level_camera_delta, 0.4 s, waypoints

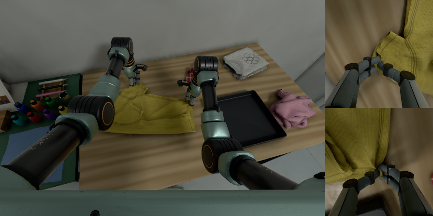R 134 627 438, -11 99 1, 10 0 100, 0, tips 0 -5 142, 12 7 145, -12 6 144. L -143 618 552, 6 99 8, -16 9 -98, 0, tips 0 5 142, 12 -5 144, -12 -7 145. Base. Head 0 57. Camera 1448, 0 84 54, 100 0 0

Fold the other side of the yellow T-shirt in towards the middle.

R500489502507500508500t500518490i500483492m500484492 L499463494509493498500t500481489i500514493m500518491 B500500500
